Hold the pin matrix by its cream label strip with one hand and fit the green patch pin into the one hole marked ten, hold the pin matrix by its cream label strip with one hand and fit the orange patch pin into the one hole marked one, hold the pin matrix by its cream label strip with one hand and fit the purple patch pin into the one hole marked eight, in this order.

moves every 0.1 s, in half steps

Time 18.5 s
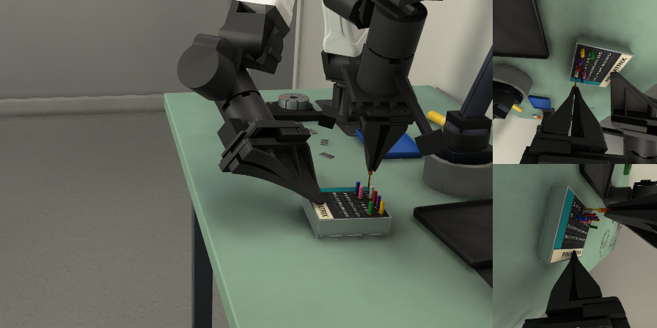C523 R524595439546558433546420462000 L543583447496590544402505481004

hold
L495506502
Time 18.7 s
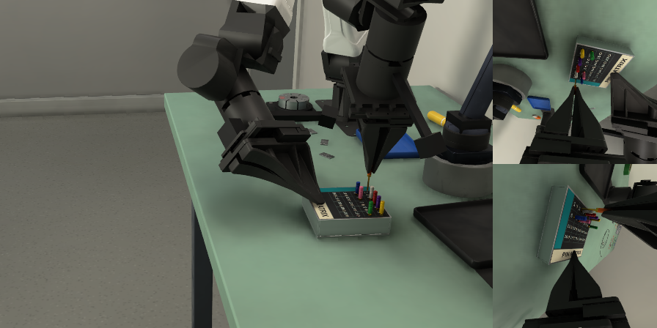C523 R524595439546558433546420462000 L543583447496590544402505481004

hold
hold
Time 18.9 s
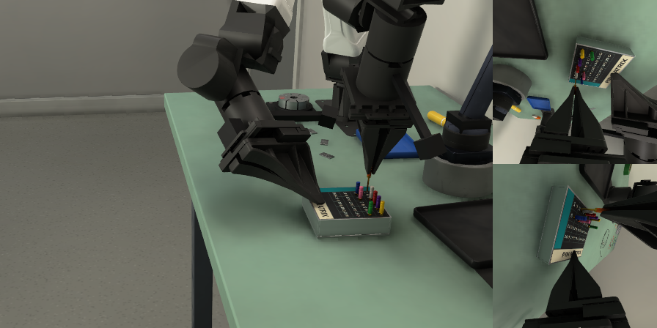C523 R524595439546558433546420462000 L543584447496590544402504481004

hold
L496500503
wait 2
L496502503
L498504504
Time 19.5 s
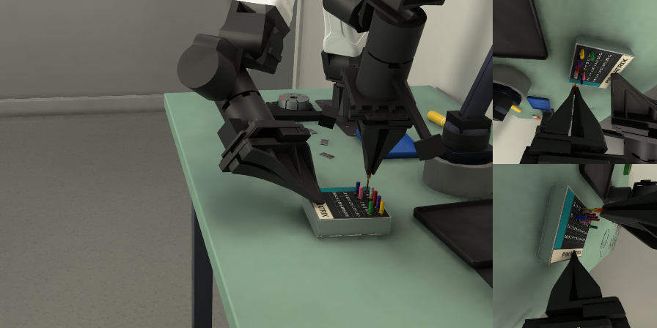C523 R524595439546558433546420462000 L543584447495590544402504481004

L498506504
L498506504
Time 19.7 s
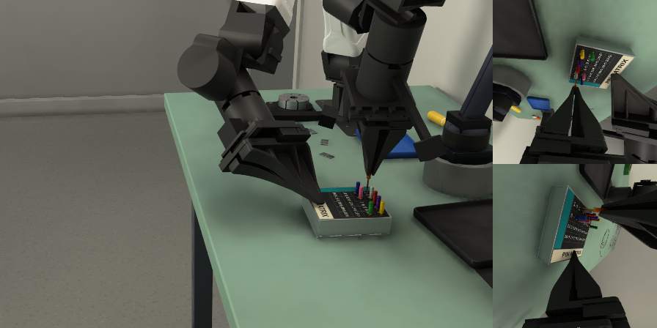C523 R524595439546558433546420462000 L543584447495590544402504481004

L498506504
L498506504
